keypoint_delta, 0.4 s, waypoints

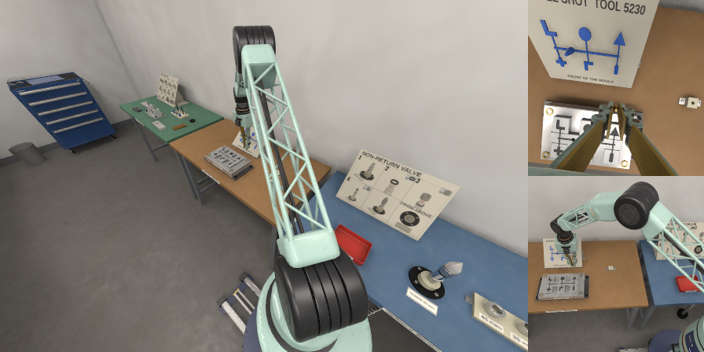R -123 692 1047, 1 100 0, 74 -1 -67, 11. Camera 819, 0 69 73, 100 0 0

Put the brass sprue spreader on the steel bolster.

R382496488506499492490499507
